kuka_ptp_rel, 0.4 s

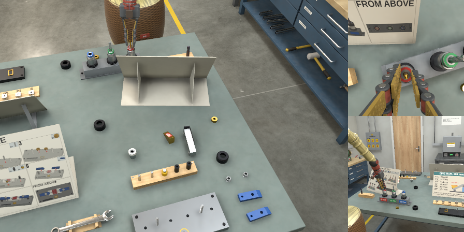R joints 18 -7 37 110 -5 23 5, 505 -165 153, 27 -13 -95, -32 -95 3, 19. Torso joints 261. Base. Camera 1791 -471 1146, -59 26 -76, 36 93 4

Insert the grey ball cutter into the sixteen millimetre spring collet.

PTP_REL {A1 -0.53, A2 -1.96, A3 -2.29, A4 0.04, A5 0.70, A6 4.27, A7 -0.78}
GRIP(38.0)
